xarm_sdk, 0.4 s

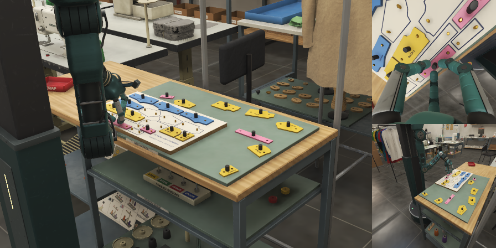R 298 244 54, 22 7 -97, -93 -27 -23, 20, tips 0 -17 152, 16 9 152, -16 9 152. Base. Camera -480 -1097 725, 56 71 -42, 77 -64 -5
arm.set_servo_cartesian([297.9, 244.4, 54.0, -166.9, 0.5, -73.6])
arm.set_gripper_position(113)
arm.move_thumb(0.0, -17.1, 151.9)
arm.move_index(16.2, 9.3, 152.4)
arm.move_middle(-16.2, 9.3, 152.2)
base.move(0.0, 0.0, 0.0)

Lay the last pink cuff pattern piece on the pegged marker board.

arm.set_servo_cartesian([339.8, 260.2, 71.6, -168.8, 0.1, -73.5])
arm.set_gripper_position(136)
arm.move_thumb(0.0, -19.2, 151.9)
arm.move_index(17.1, 10.3, 152.4)
arm.move_middle(-17.4, 9.7, 152.6)
